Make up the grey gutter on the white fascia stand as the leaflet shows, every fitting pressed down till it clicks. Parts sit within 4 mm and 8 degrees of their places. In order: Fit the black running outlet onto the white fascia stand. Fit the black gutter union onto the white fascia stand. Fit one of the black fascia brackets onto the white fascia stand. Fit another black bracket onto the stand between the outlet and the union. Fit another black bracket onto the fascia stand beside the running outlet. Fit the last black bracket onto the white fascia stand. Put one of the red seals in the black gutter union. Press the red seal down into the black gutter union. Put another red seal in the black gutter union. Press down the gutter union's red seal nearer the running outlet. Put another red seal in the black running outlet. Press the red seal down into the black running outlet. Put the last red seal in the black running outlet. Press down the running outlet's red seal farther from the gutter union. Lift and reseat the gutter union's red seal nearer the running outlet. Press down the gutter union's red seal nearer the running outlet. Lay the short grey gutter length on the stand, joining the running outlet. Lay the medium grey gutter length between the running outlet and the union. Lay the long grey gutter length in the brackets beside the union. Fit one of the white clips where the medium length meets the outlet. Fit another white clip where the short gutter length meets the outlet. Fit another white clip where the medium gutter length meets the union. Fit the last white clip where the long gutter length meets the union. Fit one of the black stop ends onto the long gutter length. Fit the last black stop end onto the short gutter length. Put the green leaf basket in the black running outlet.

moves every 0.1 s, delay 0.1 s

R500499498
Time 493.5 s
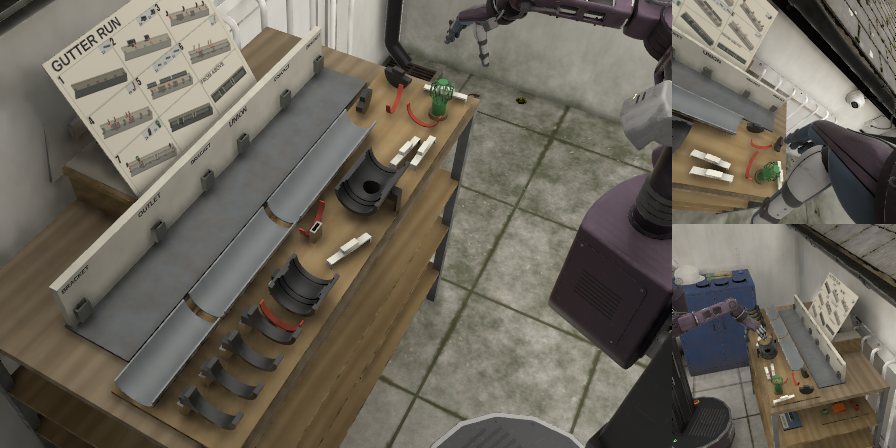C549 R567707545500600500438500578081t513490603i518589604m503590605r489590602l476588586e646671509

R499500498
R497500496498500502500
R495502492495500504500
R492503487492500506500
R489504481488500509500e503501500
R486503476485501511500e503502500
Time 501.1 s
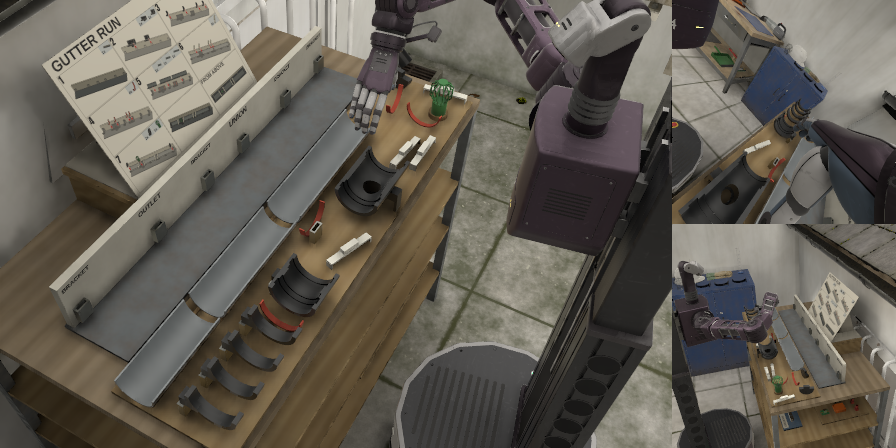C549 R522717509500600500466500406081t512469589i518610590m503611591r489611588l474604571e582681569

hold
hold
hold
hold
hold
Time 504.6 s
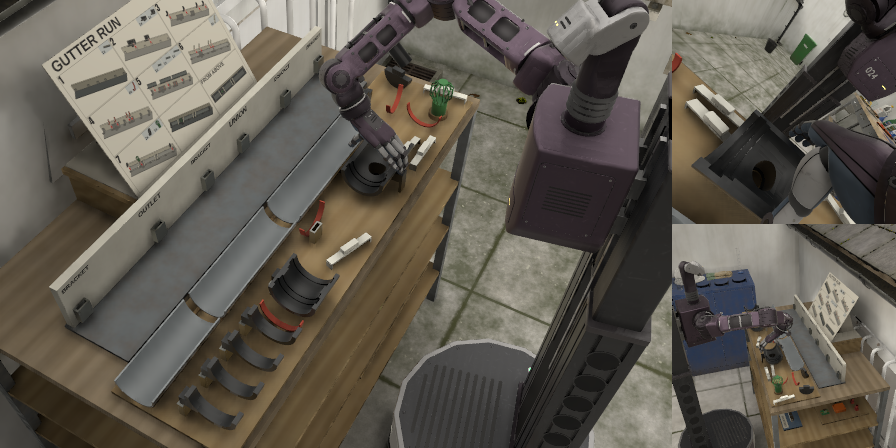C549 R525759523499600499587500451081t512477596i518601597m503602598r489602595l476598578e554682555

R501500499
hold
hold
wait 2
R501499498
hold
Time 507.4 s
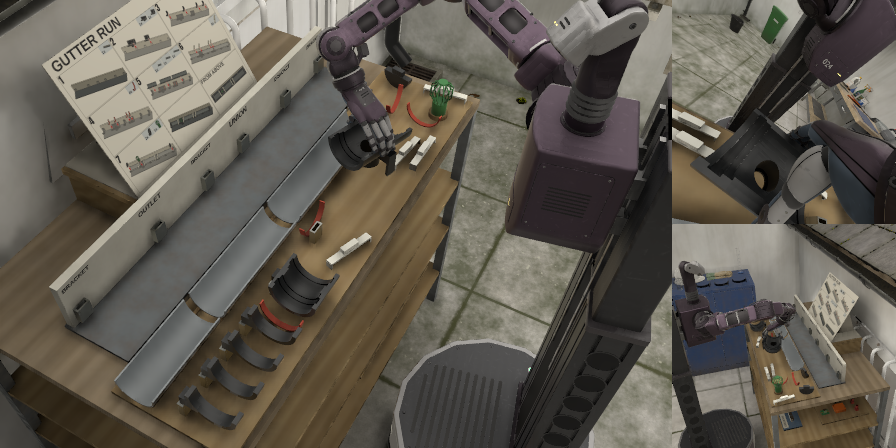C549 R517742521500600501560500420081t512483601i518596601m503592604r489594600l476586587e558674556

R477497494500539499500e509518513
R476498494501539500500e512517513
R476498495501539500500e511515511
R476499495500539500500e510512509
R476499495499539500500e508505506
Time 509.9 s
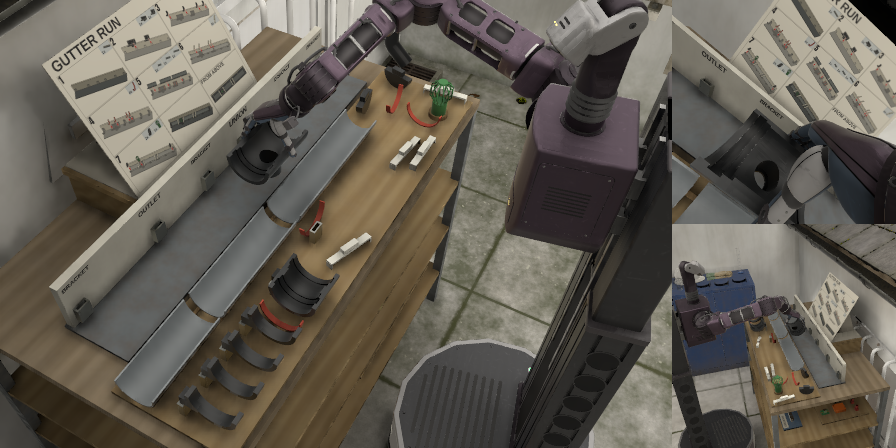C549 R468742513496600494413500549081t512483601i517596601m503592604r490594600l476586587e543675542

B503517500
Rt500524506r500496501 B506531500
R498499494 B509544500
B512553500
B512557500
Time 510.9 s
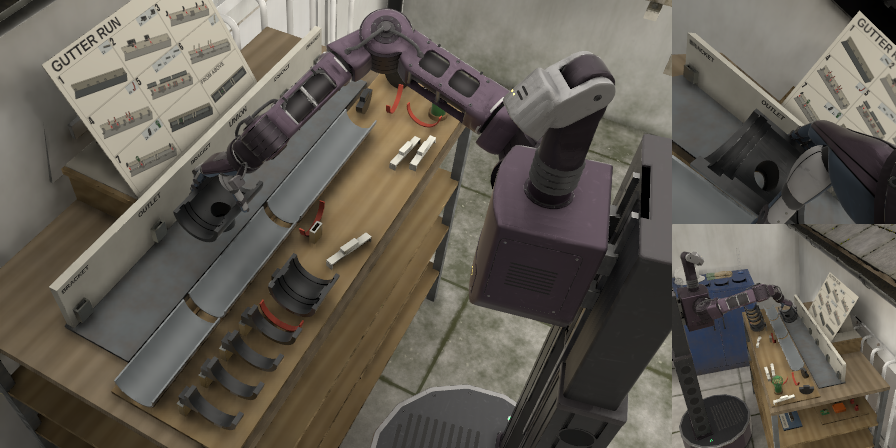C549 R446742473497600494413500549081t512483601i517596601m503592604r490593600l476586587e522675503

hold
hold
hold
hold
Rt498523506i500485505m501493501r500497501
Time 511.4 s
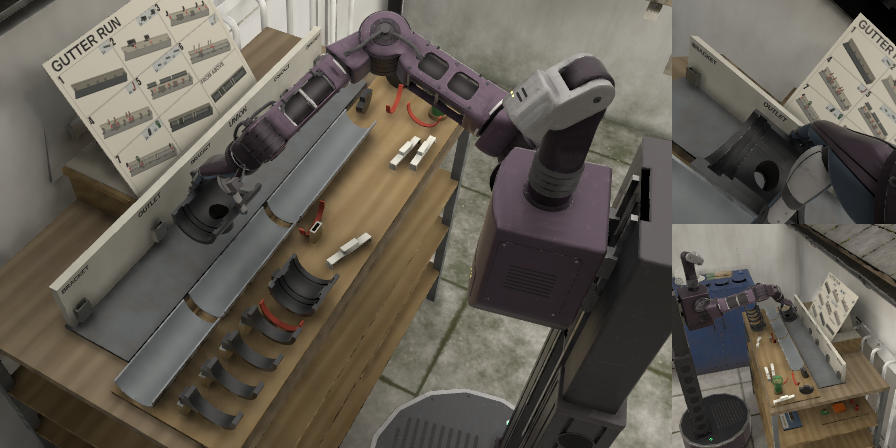C549 R447742475496600494413500549081t512483601i517596601m503592604r490593600l476586587e522675503

hold
hold
R489499497
R475500494
R464504492t501524506m501494501
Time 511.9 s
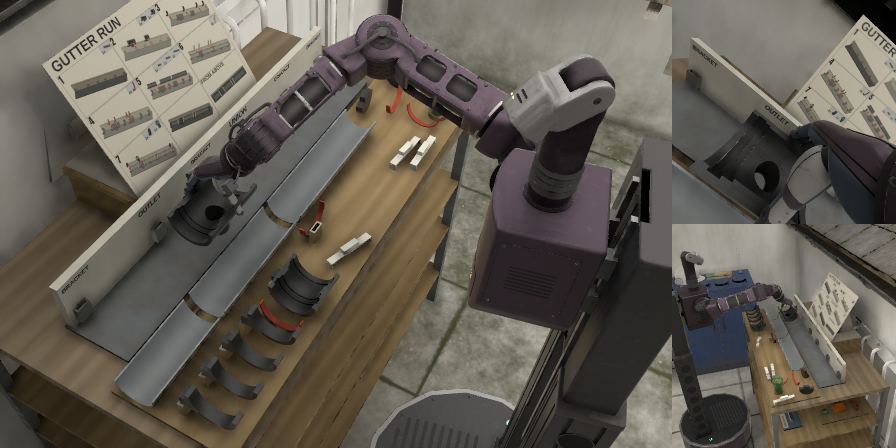C549 R443742474497600494413500549081t511483600i518595602m503592604r490593600l476586587e520676501

R460506492
R469509493
R481510495
R492506498
R498501499
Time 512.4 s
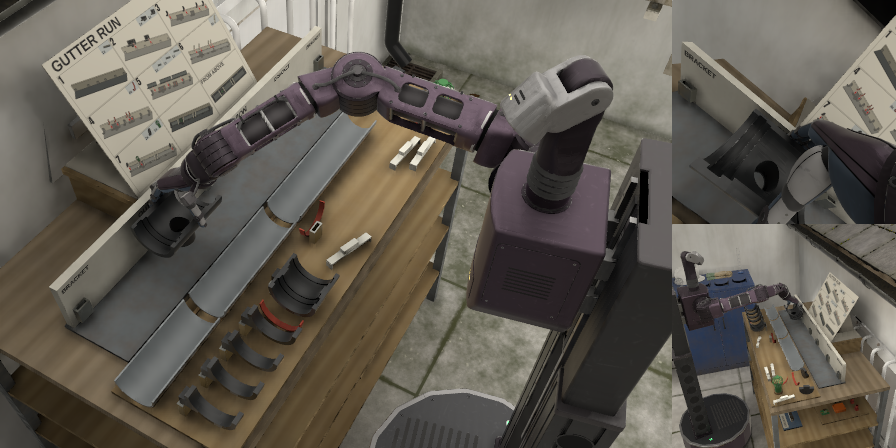C549 R427747471497600494413500549081t512483601i518595602m504592604r490593600l476586587e511686488

hold
hold
R500499501501500500500
R500499503502501500500
R501499503
R501500501
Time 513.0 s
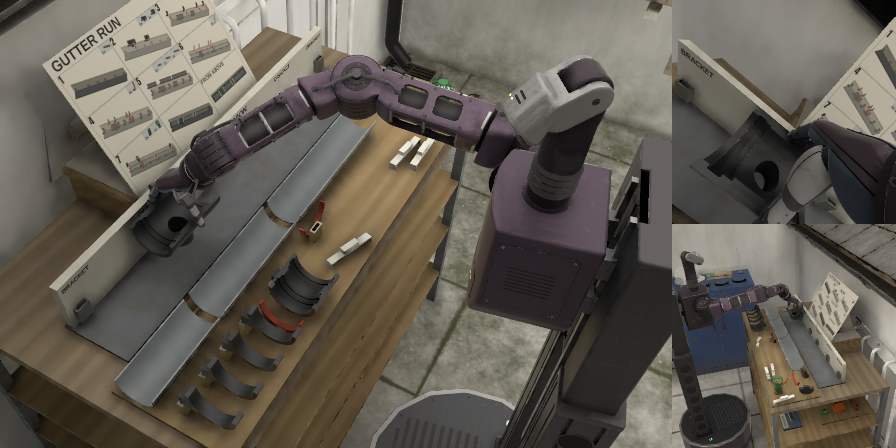C549 R427747472497600495413500549081t512483601i518595602m504592604r490593600l476586587e511687488

R501502499
R501504498
R501506499
R501507499t501523506i499486505m500494501
R501508499e499503498
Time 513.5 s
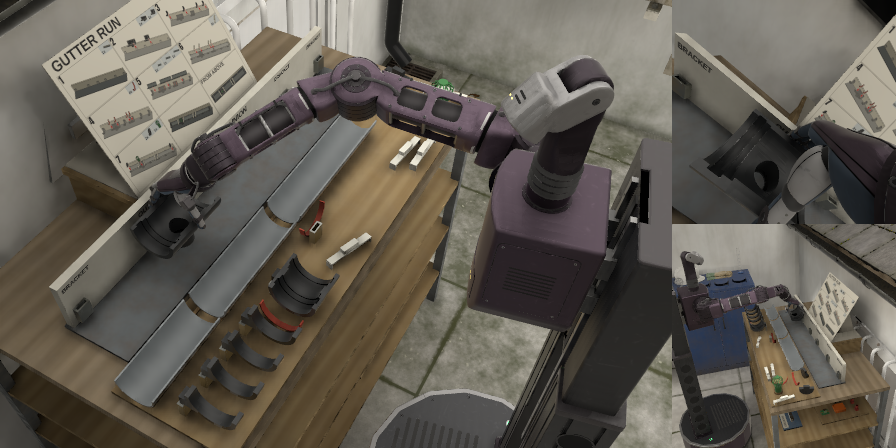C549 R427750472497600495413499549081t512483601i518595602m504592604r490593600l476586587e510688488

R500508499e497503496
R500504499
hold
hold
R501503499t500518506i499489504m501496501r500498501
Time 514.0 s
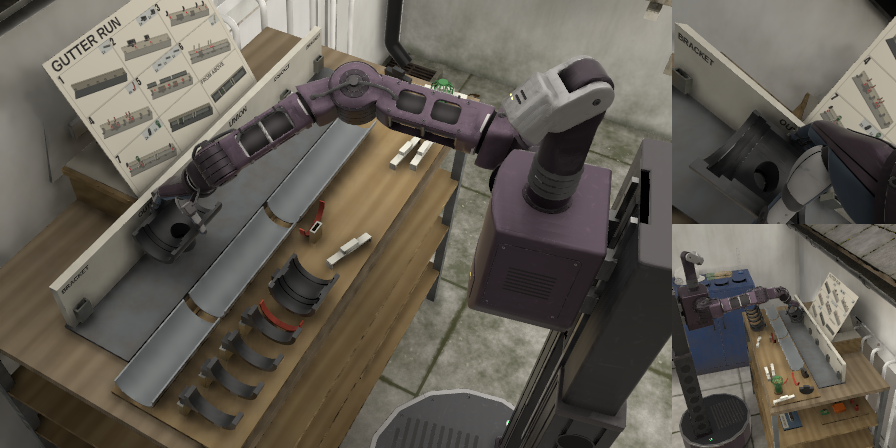C549 R427753472497600495413499549081t513483600i518595602m503591604r490593600l476586587e510689487

R501507499t500506502i500497501m500499500r500499500
R500508498502499499500t500499499i500501499m500501499r500501499l500501499e499510498
R499507497503499498500t500498498i500503498m500503498r500503498l500503498e497511494
R500508496503500497500t500496497i500505497m500505497r500505497l500505496e496510491
R500509496502500497500m500504498
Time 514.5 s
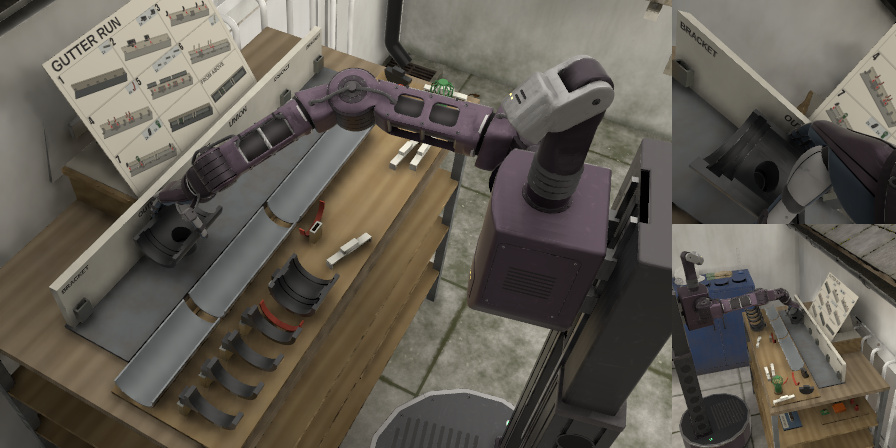C549 R427757472499600498413500549081t513480599i518597600m503594603r490595599l476588586e509693485

R500510498500500496500t500499499m500502499r500501500l500504497
R500512499498500495500t501500500i500501499
R499516500497500494500t500501500
R499519500497500494500m501500501
R499520501497500494500
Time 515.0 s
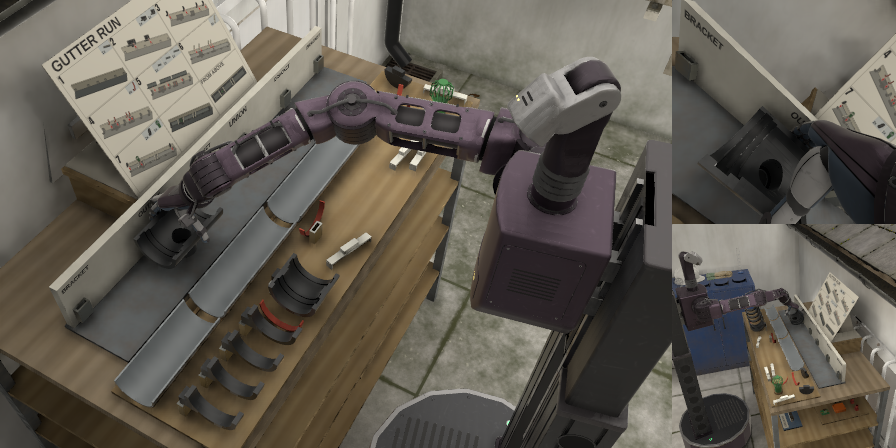C549 R427758471502600498413503549081t513478597i518601598m502597599r490597598l476592582e508697481

Rt500499500m502499503
hold
Rm502498504
R499516501t500498499i500503498m503504501r500505497l500505497
R500506501498499497500t499498498i500502498m503506500l500505496
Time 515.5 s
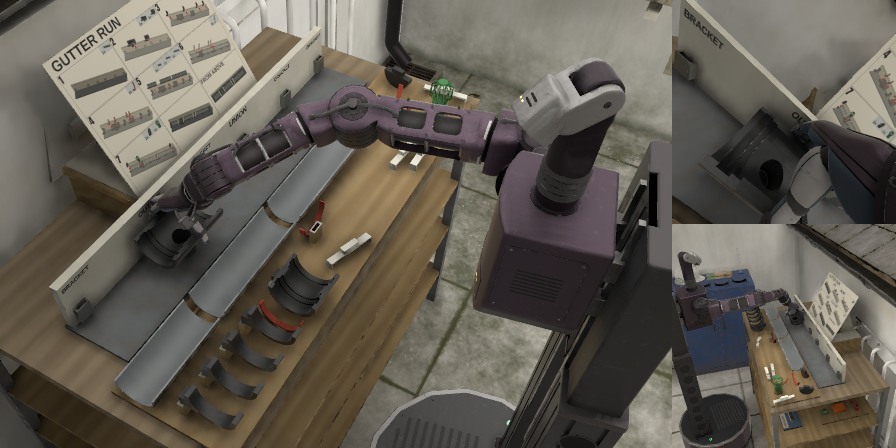C549 R427758471501600499413501550081t513478597i518601597m502597600r490597598l476593582e508697481

R500495501500499501500t499499499i500500499m503507499r500504497l500505496
R500483501500499501500t500501499i500499500m503508498
R504473498t501501500m503509496
R516477492m501511495r500502499e506477511
R529486486m500509495
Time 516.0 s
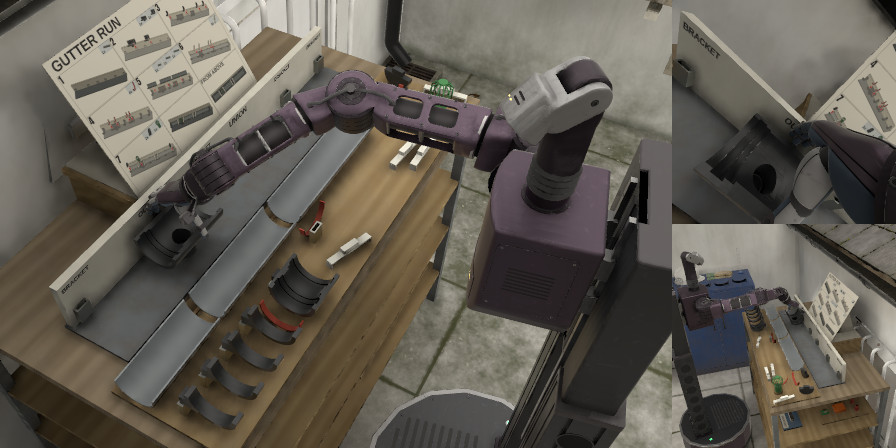C549 R427753471499600501413498549081t513477596i518601597m505598601r490601595l476599577e509691485

R540493480500500499500m499501499
R546496476m498497500
R548498475500500500500m498496501e509483511
R548499475m499497501e507485507
R548500474500500500500e505486503
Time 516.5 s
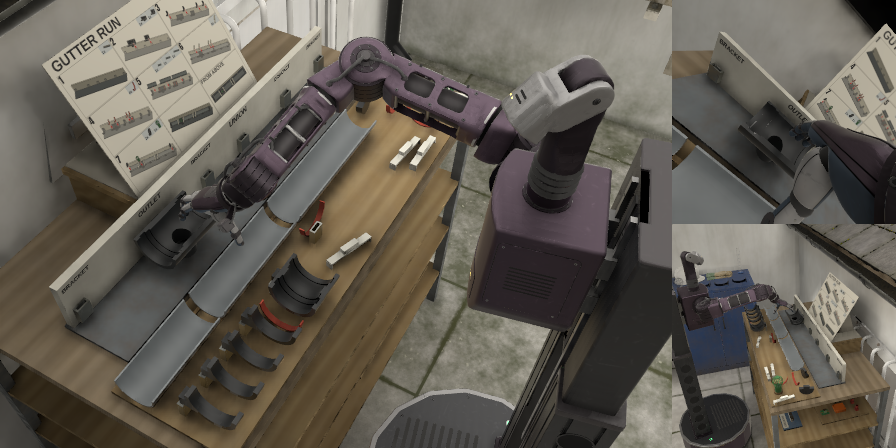C549 R450749460498600501413498549081t513477596i518601597m504603597r489602595l476599577e515679494

R547500475e502481494
R548502474e500476486
R548503475501500500500e498478481
R547504475e496486479
R544506477e495487476
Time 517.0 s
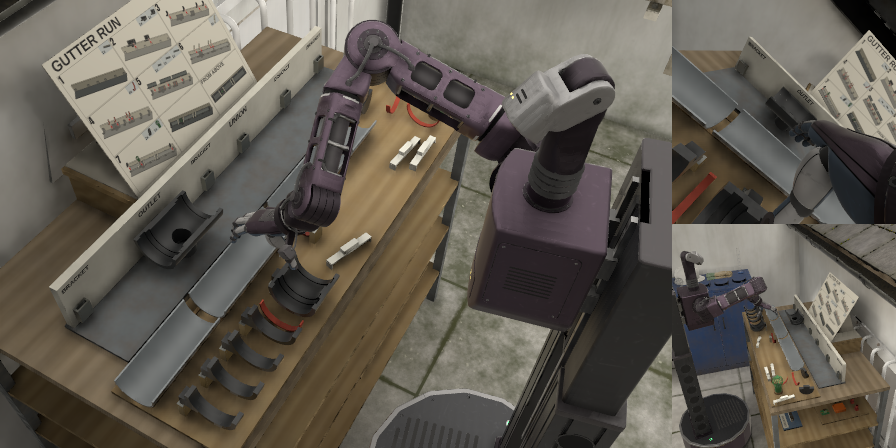C549 R472750448497600501413497549081t513477596i518601597m503602598r489602595l476599577e515670489

R534508483e495491478
R523508488e495499484
R512505493
hold
hold
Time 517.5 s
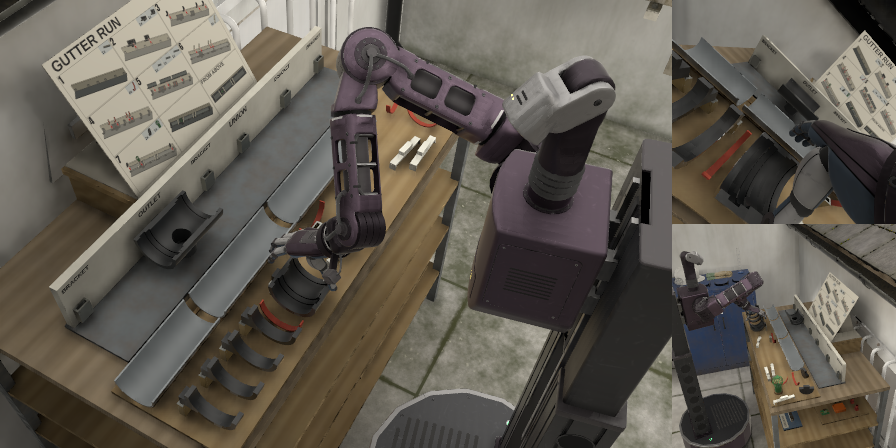C549 R487753440497600502413497549081t513477596i518601597m503602598r489602595l476599577e513668480

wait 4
R500501500
hold
hold
hold
R501507499
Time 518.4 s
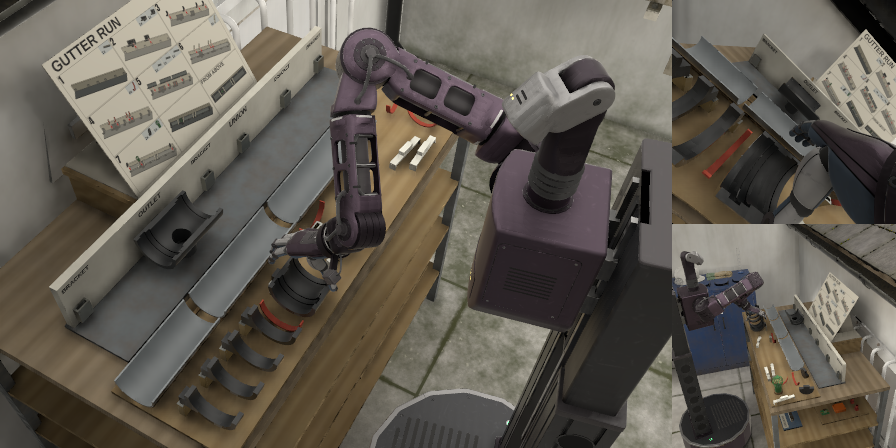C549 R487754440497600501413497549081t513477596i518601597m503602598r489602595l476599577e513668480

R501515500
R501518500
R501515499
R501508499
R501503499
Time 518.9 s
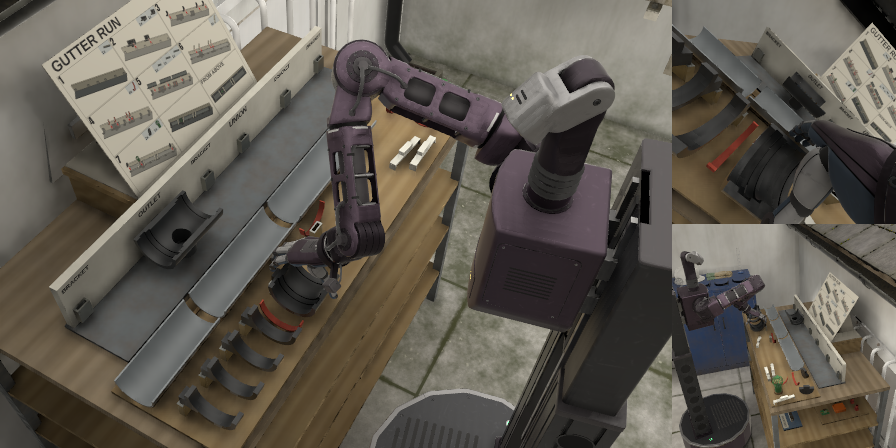C549 R487760441498600501413497549081t513477596i518601597m503602598r489602595l476599577e511673480

hold
hold
R500500499t500502502i500495504m500494504r500494504l501495505
Rt500512507i500489507m500488507r500488507l501489508
Ri500487507m500488506r500488507l500489508
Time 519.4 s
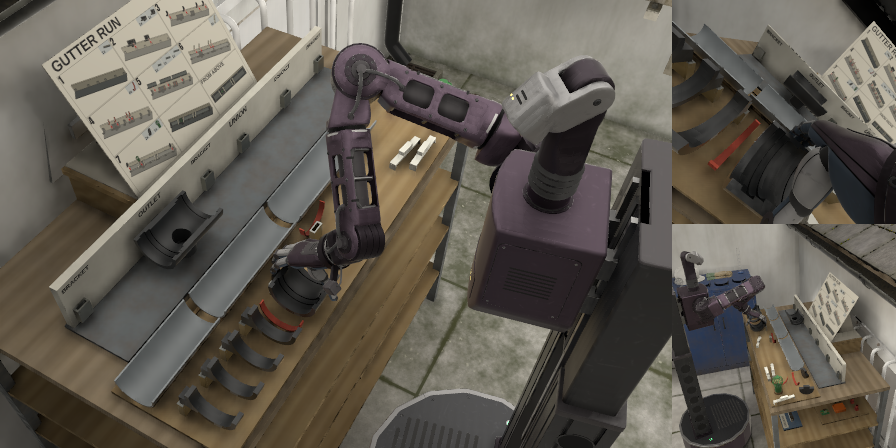C549 R487761441498600502413497549081t513478597i518599599m504599600r490599597l476596580e510674480

Rt500508504i500497501m500495503r500495503l500496503
Rt500498498i500497501m500497501r500499500l500497502
Rt500505501i500492503m500498500r500497501
Rt500506502i500491504r500497501
R501500499t500508503r500498501
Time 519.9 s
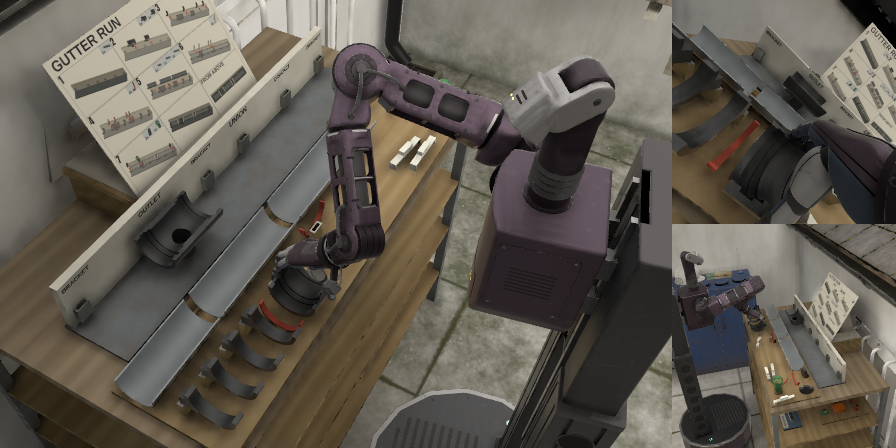C549 R487761441497600502413496549081t513482599i518595601m504593604r490593601l477587586e510674480

R501491499t500508503i500491504m500497501r500498501
R501482499i499489504r500497501e506483501
R501475499t499508502i499488504r500496501e509477501
R501472499t498509502i499487504m500497500r500495501e511472498
R501472499t497510502r500496501e513469495
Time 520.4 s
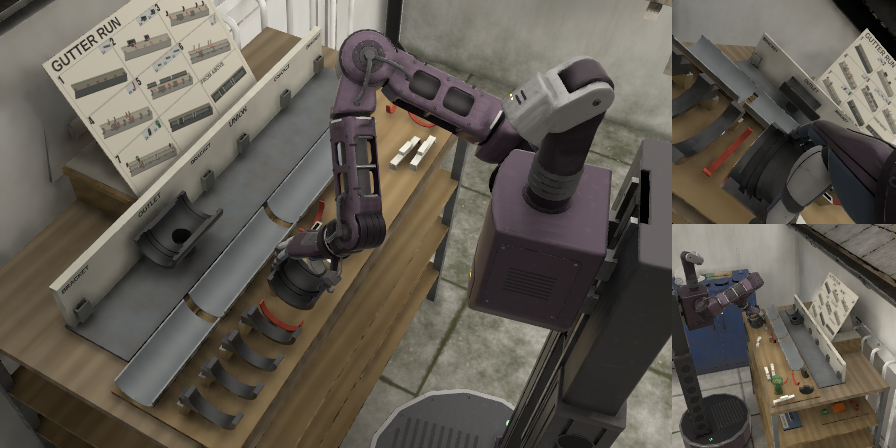C549 R487753441497600501413497549081t514484600i518595601m503592604r489592601l477586586e512668480

R500474502t497511503i500487504m500496500e514472499
R497481515
R493489531t497513504i500486505m500495501
R489494545499500500500
R487497552
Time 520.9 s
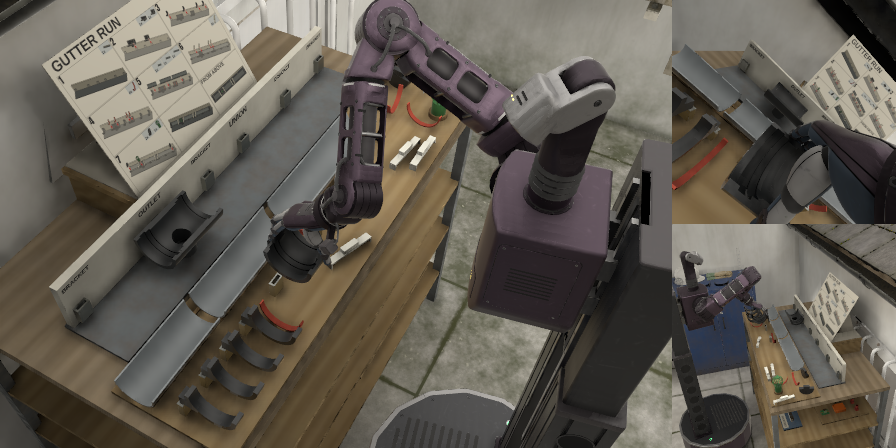C549 R484743452498600501413498549081t513483600i518595602m503591604r489592601l477586586e523657491

R487498555499500501500e529514554
R487498554499500501500e531526556
R487499554e534533554
R487500554499500500500e534535545
R487501554e534533537
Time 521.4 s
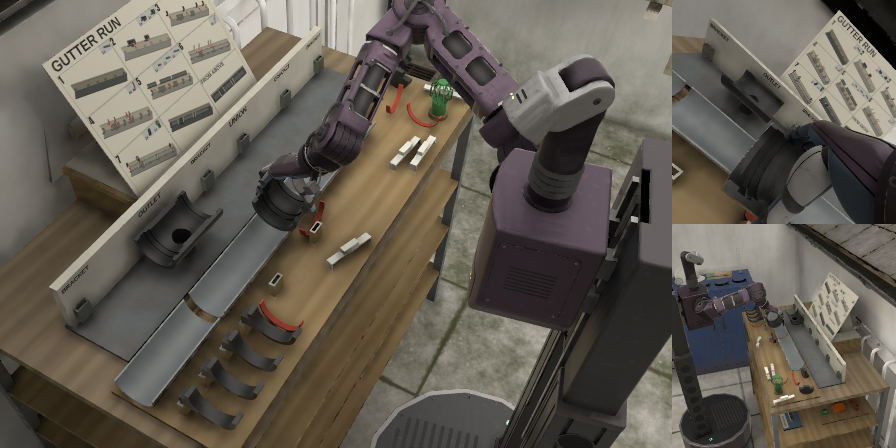C549 R478743479497600499413498549081t513483600i518595602m503591604r489592601l477586586e536667514

R488501553499500501500e530525526
R487501554e526522520
R487500554499500501500
R487502554
R487503554
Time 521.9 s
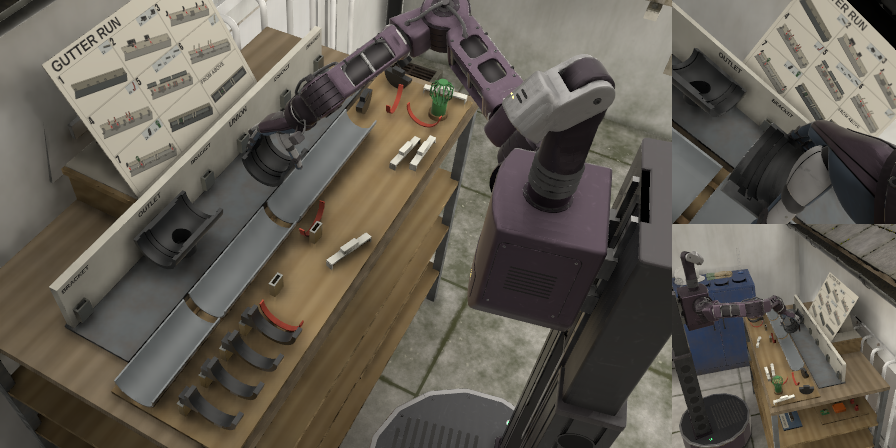C549 R470744512497600495413500549081t513483600i518595602m503591604r489592601l477586586e552681528

R488503552499501500500
R488504548
R490505539500500501500
R493506526
R497504512
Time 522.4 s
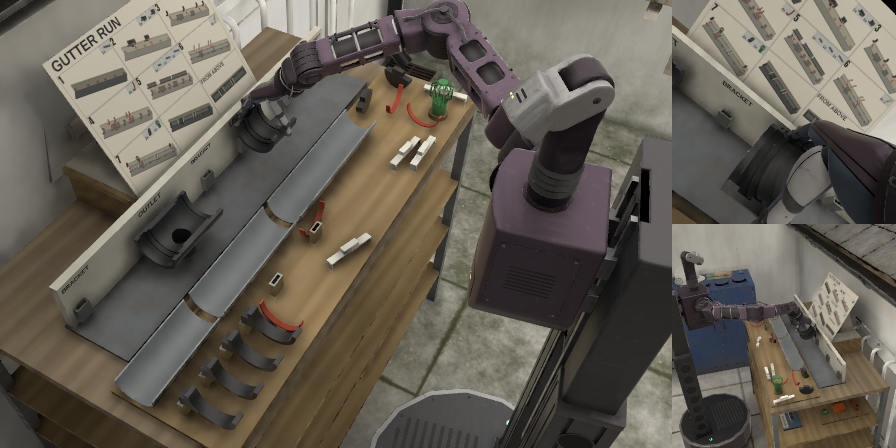C549 R465747535497600494413500549081t513483600i518595602m503591604r489592601l477586586e552685529

hold
hold
R501498498
hold
R500500500
R499501501501499499500t498514503i499486504m501496501
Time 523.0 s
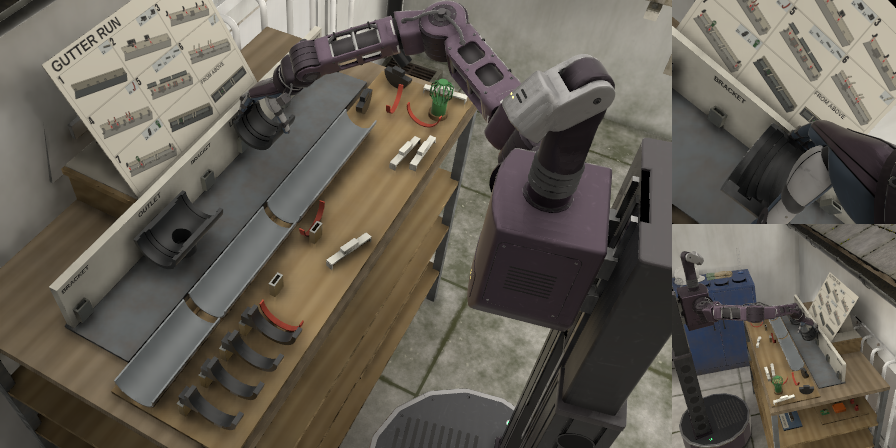C549 R464747537497600494413500549081t513483600i518595602m503591604r489592601l477586586e551686529

R499502500e496498498
R500504499
R501506498
R502508498
R501511499500500499500t497511502m501494501r501494502
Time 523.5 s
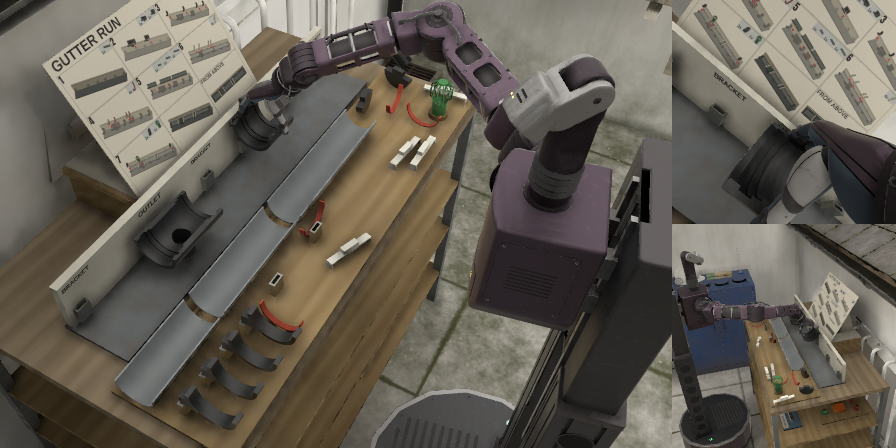C549 R464749537497600495412500548081t513485601i518595601m503592604r489593601l477586586e550686528

R501514500
R500514500
Rt500514504m500494502r500497501
hold
hold
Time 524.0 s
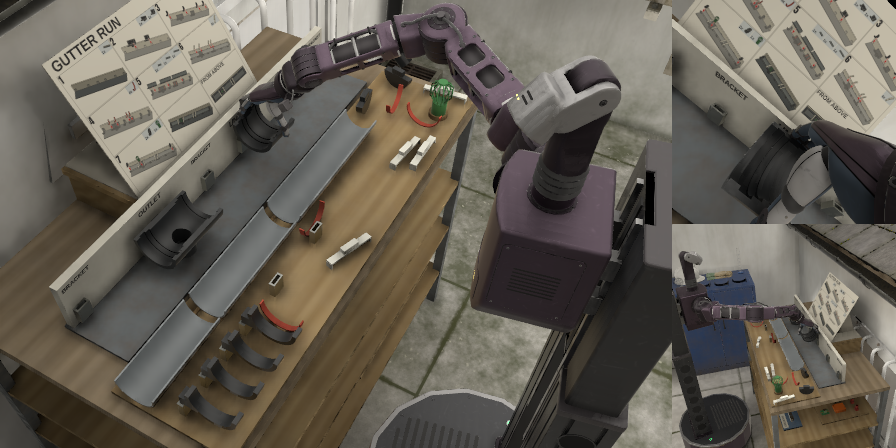C549 R464750537494600497412496548081t513484601i518595601m504592603r490593601l477587586e550687528

R500506500
R500500500
R500495500
R501491499
R501492498
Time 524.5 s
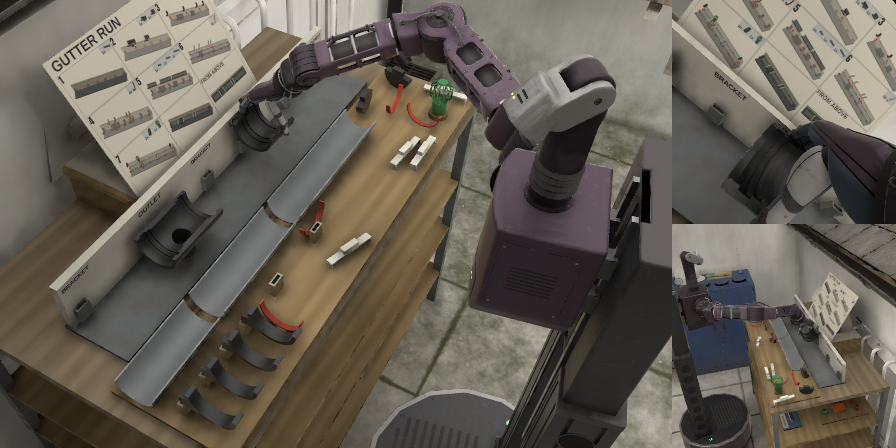C549 R464749537497600496412499548081t514483601i517595601m503592604r490593601l477586586e551686528

hold
hold
hold
R501500499500499499500
R501502498501499498500
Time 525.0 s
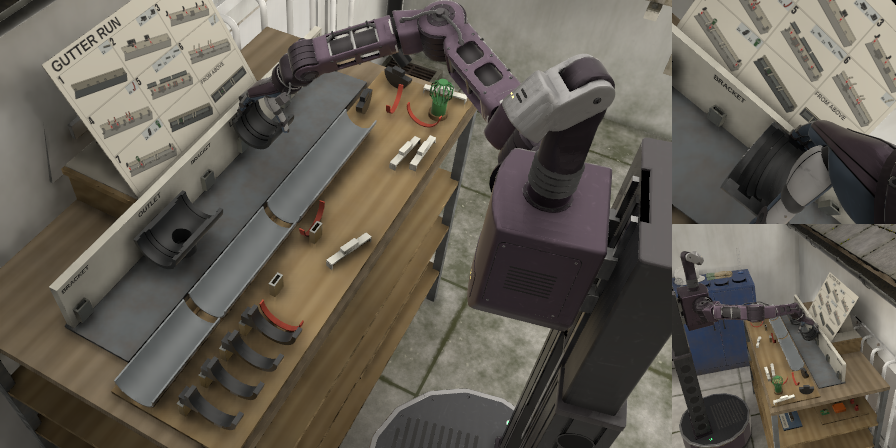C549 R464747537498600495412500548081t514483601i517594601m503592604r490593601l477586586e551686528

R501504498
R501505498
R501506499
R501507499
R501508498
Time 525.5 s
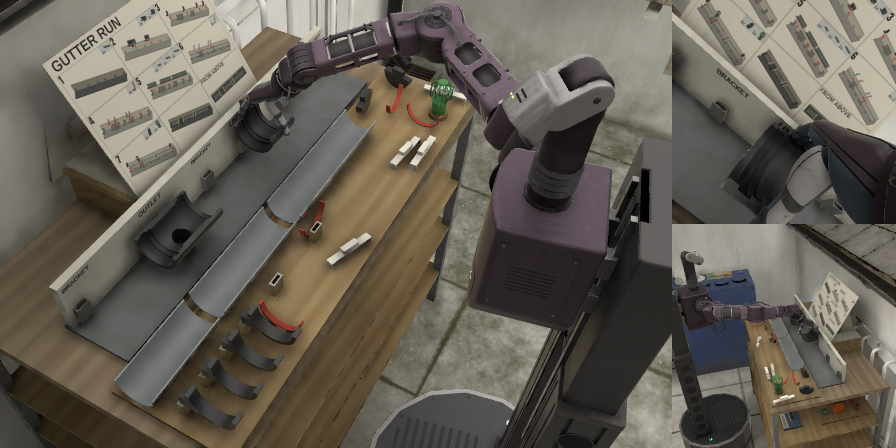C549 R464750537500600496412502548081t514483601i517594601m503592604r490593601l477586586e550687528

R500507498i500486505m500496501
R500504498
hold
R501499499
hold
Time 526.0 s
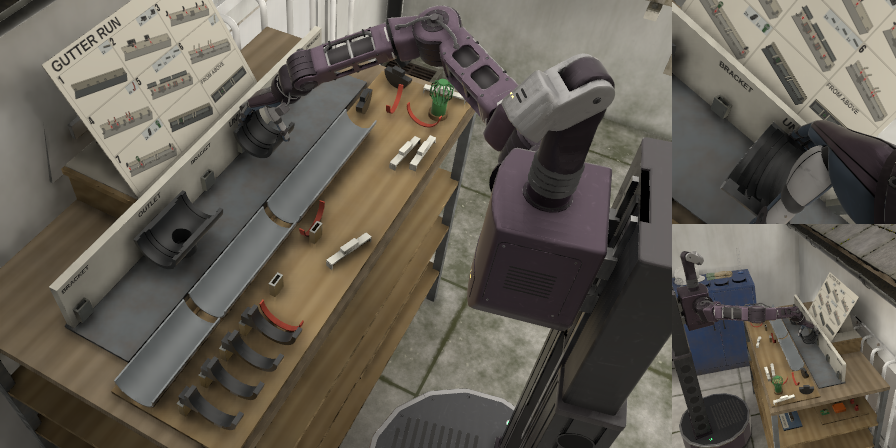C549 R464753537500600496412502548081t514483601i518595601m503592604r490593601l477586586e549688528

hold
hold
R501498499
Rt498515503i499485505m501496500r500497501
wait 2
R501502499t497507502i500492503m500498500r500498501
R501506499t500499500i500499501m500499501r500499500
R501508498501500500500t500497498i500501499m500502499r500502499l500502499
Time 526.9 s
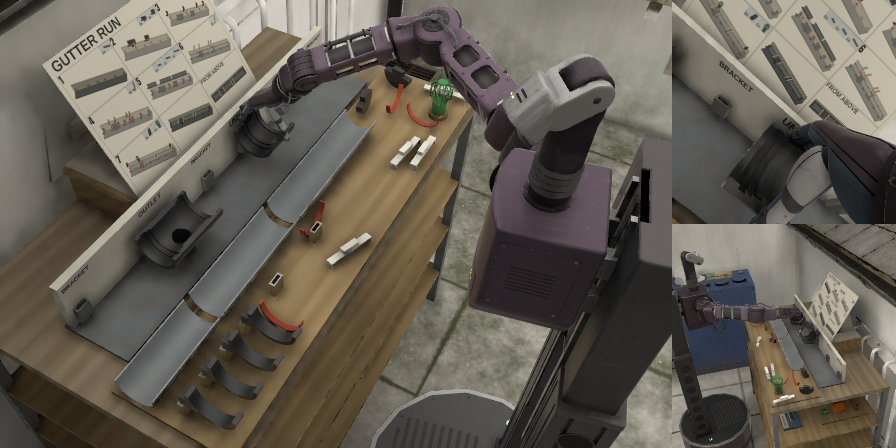C549 R464754537500600496412502547081t514485601i518597601m504593603r489594601l477586586e549688528

R501507497502501499500t499496498i500503498m500504498r500504498l500504497
R501507497502502498500t499497498
R501508497502501497500t500499499r500502498l500504497
R501509498500501497500t500501500i500499500m500501499l500504498
R501512499498500496500
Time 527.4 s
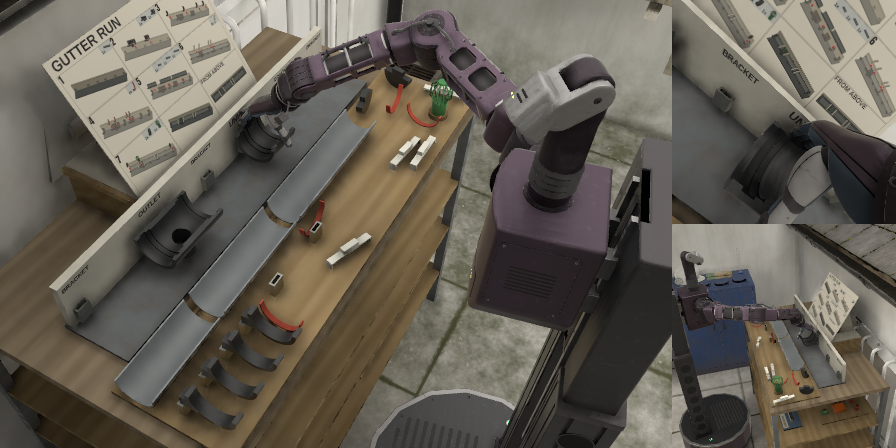C549 R464758537502600499413502549081t513480598i518600599m503597601r489597599l477590584e547690527

R500516499497500494500
R500519499496500493500
Rm500498503
Ri500497501
R500518501m501497504
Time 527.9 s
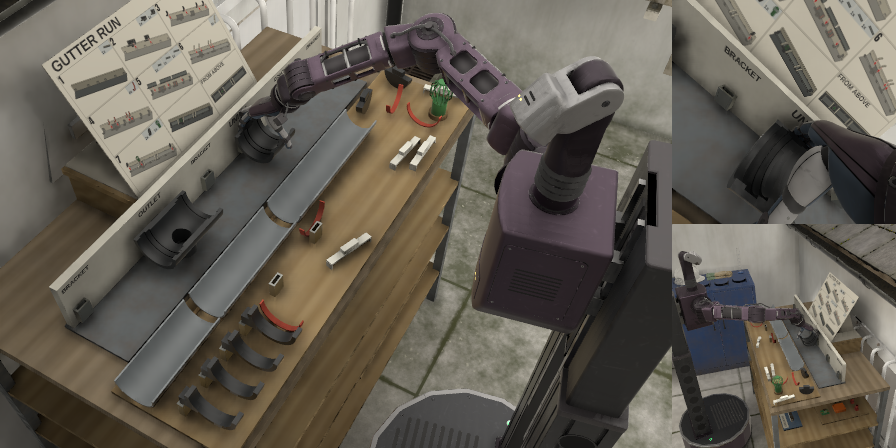C549 R464758536503600498413504549081t513481599i517600598m502599599r489598598l477593582e545691526

Ri501497502m502497504
R501516501t500498499i501502499m502502501r500505497l500505496
R501506501499500497500t499496497i501502498m502503500
R501495500501499500500m502504500
R500481499500499500500m501505500l500502498
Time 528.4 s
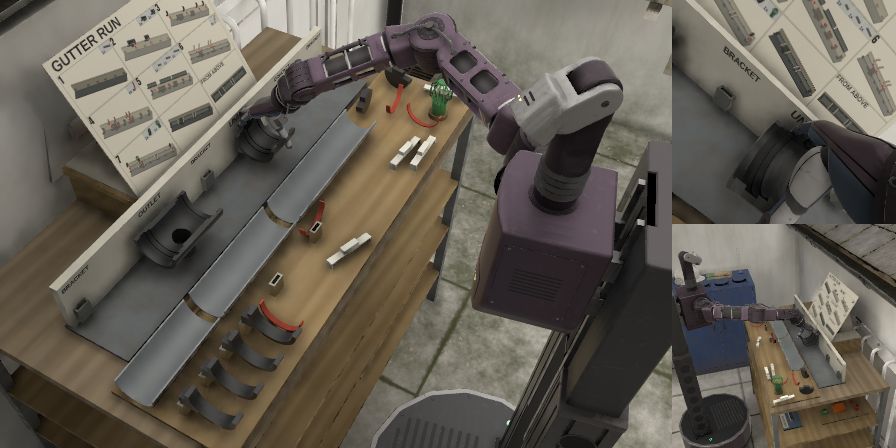C549 R464758536501600499413501550081t513479598i518600597m504598600r489601595l477597579e547691527

R501470495499500500500i500501500m500507498
R502469482t501500500m500508496
R503476467m500507496
R504484455m499501498
R505490448m499498500e495490496
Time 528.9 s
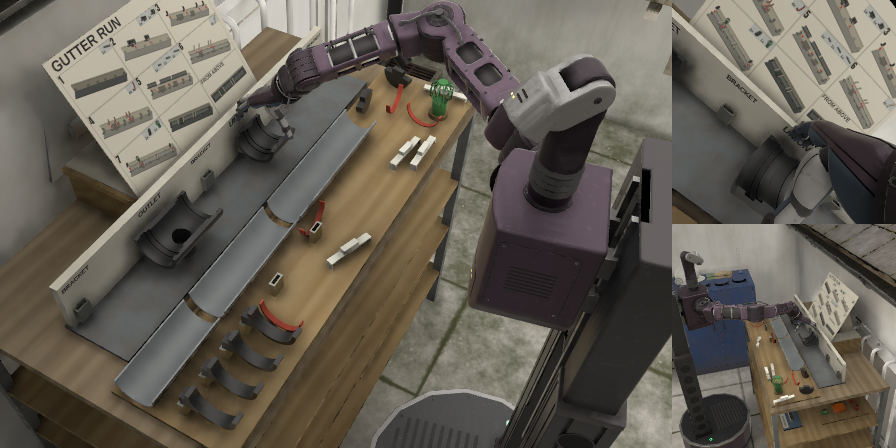C549 R465747530500600500413500549081t513477596i518602597m504604598r489602595l477598578e550685528

R506494444500500500500e489491493
R506497443e485493491
R506498444m500499500e482494489
R506500445500499500500e480494487
R505501444e476496484
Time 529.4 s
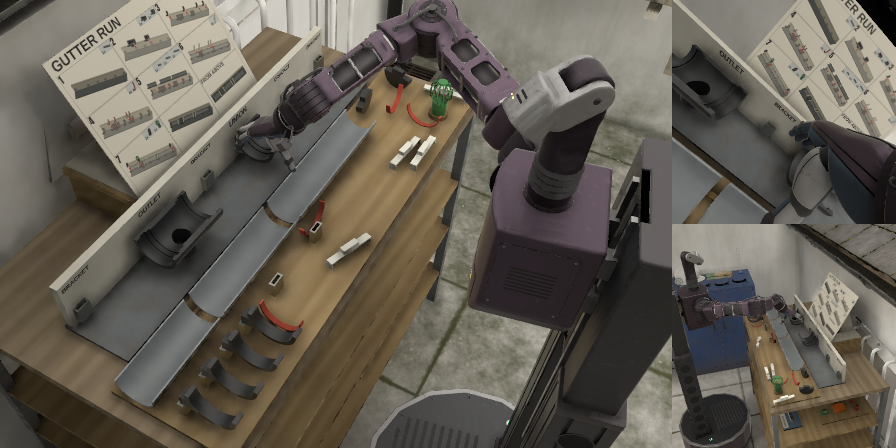C549 R468744498500600500413500550081t513477596i518602597m503602598r489602595l477598578e542680522

R505501444500500501500e473497480
R506502444e470490473
R506503444e468481465
R506503444e468479459
R506504444e469481454
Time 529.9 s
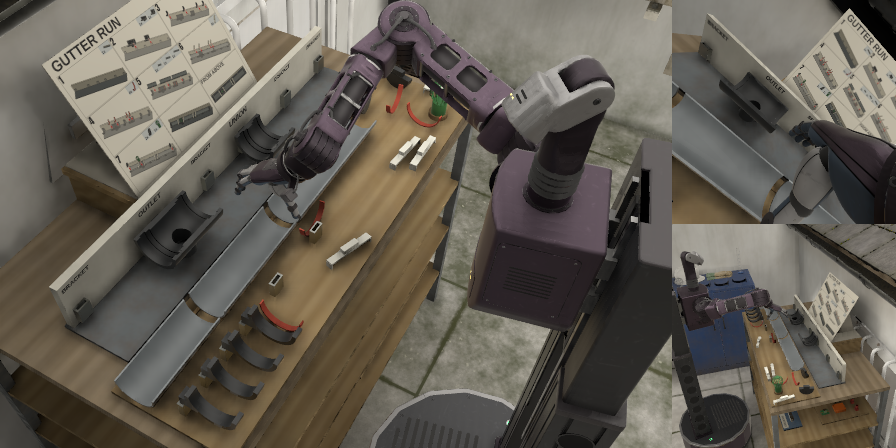C549 R470745469498600500413499549081t513477596i518602597m503602598r489602595l477598578e525673506

R505505445501500500500e472483450
R505505445e475486448
R506505445e478496451
R506506444e481500450
R505508446500500501500
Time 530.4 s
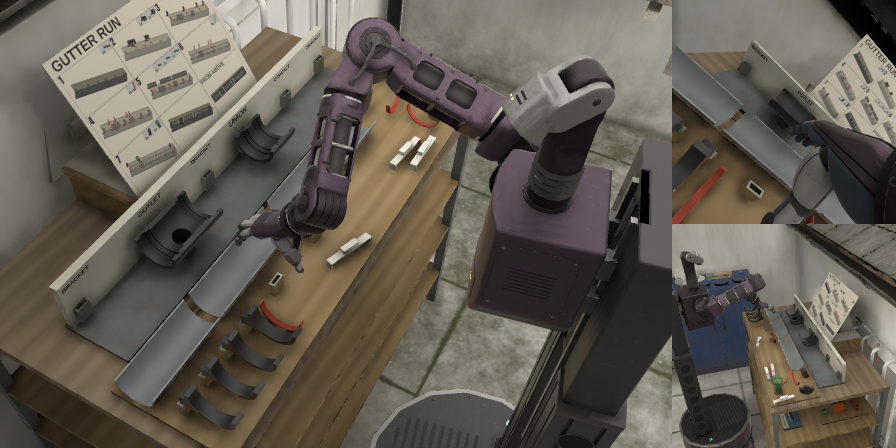C549 R473748443498600501413498549081t513477596i518602597m503602598r489602595l477598578e514668485

R505509449e485518461
R505509459e488523473
R503509473
R502505486
hold
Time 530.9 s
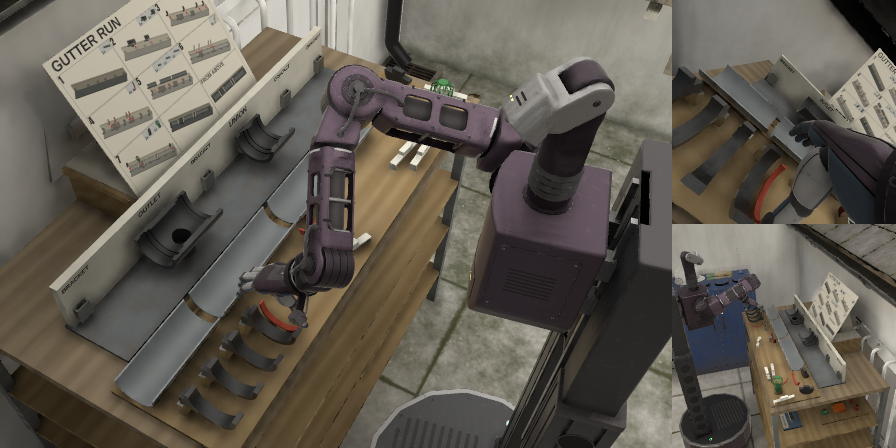C549 R475752420498600502413497550081t513477596i518602597m503602598r489602595l477598578e507676465

hold
hold
R500500500
R500501500
R501508500
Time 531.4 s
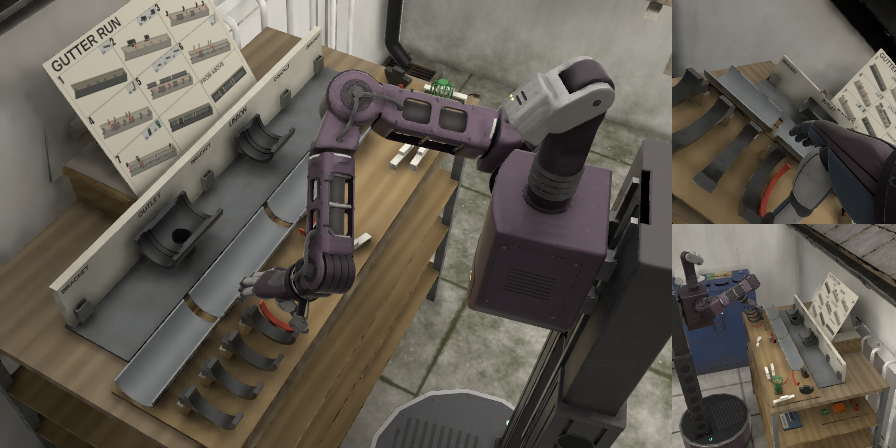C549 R475753418498600501413497549081t513477596i518602597m503602598r489602595l477598578e507676464

R501515500
R501517500
R501514500
R501509499
hold
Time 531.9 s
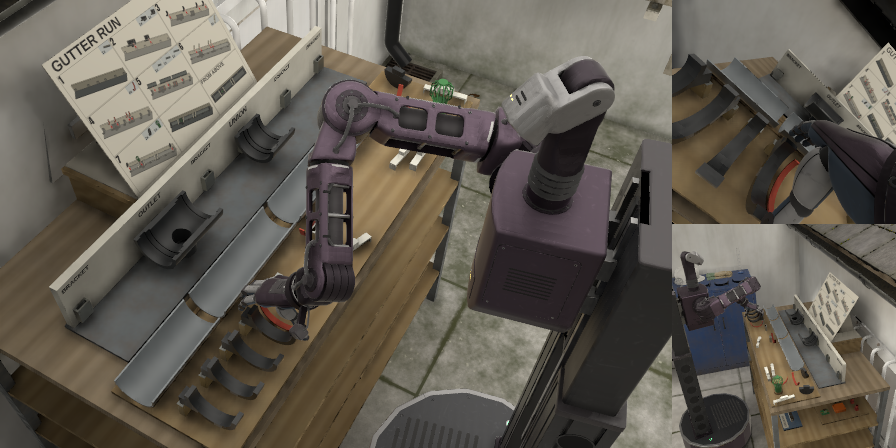C549 R475759419498600501413497549081t513477596i518602597m503602598r489602595l477598578e506681464

hold
R501499500
Rt500502502i500493504m500494504r500494504l500494504
R500500500t500512507i499487507m500488507r500488507l500489508
R500501499i500488507m500488507r500488507
R501501499i500497502m500495503r500495503
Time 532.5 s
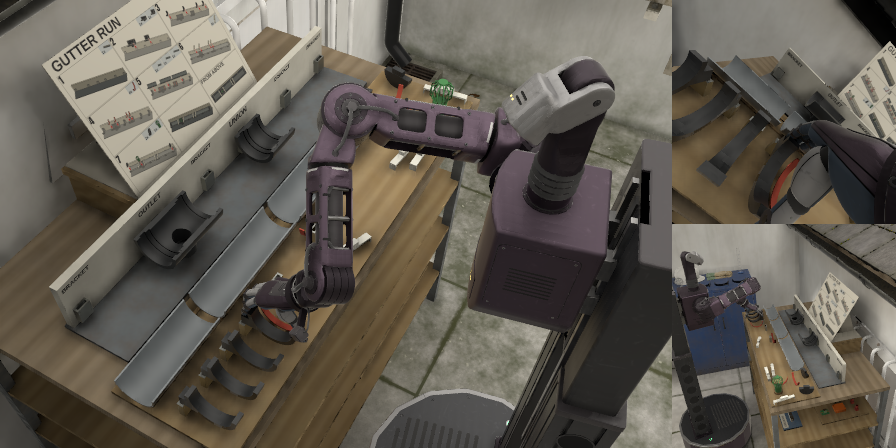C549 R475760419498600501413497549081t513481599i518595601m504594603r489594600l477588585e506682464

Rt500500499m500496502r500494501l499499501
Rt500509503i499486505m500494501r500492500l499498501
Rt500517504i499482506m500492501
Ri499484506
R502501499t501515504i500486505m500495500
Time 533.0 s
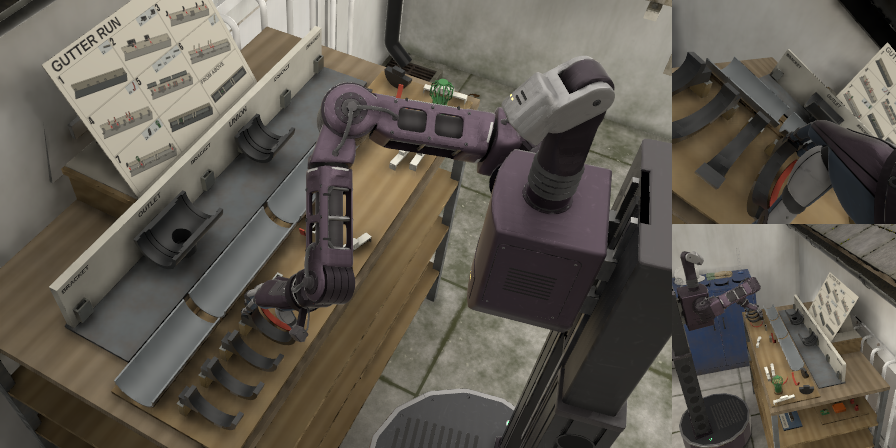C549 R475760419497600502413496550081t513483600i518595602m504590605r489583602l476583589e506682463

R501493499t500514504i500485506m500493501
R501483500t500515504i499483506m500492501
R501475500500500500500t499516504i499481506m500491501e504482503
R501472499t499518504e506477502
R501473499t499520504e506478501
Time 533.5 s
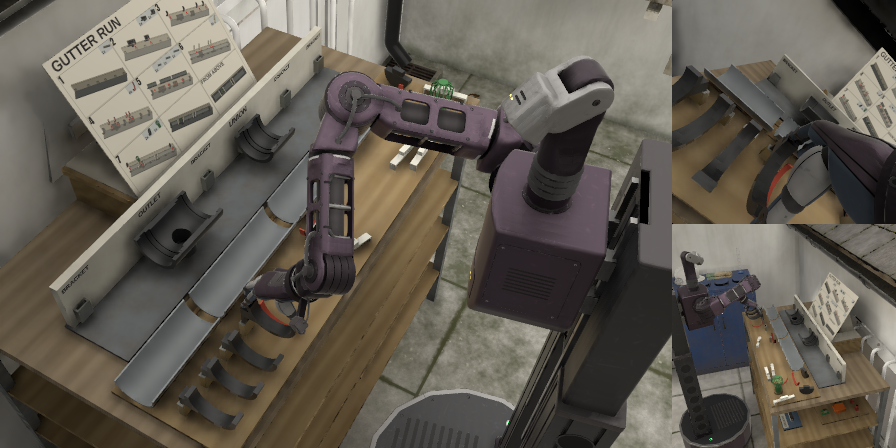C549 R475752419497600501413497549081t513483600i518594602m504591605r489583602l476582589e507677465

R501474502e507480504
R501480516e508483516
R503487531e512480525
R504490543e518471527
R504491550e522470531
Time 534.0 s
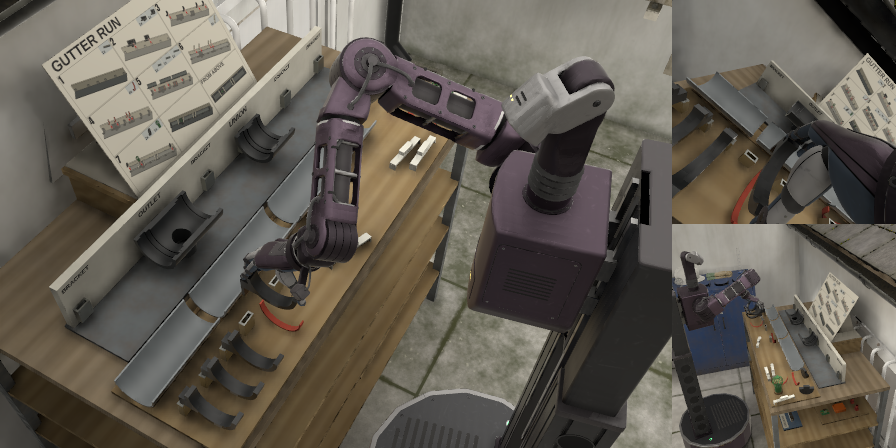C549 R476742428497600501413497549081t513485601i518595602m503592605r489583602l476582589e511666471

R504492552e522481539
R504494552500500499500e523490543
R504494552e525496545
R504494552e528502548
R504494552e530504546
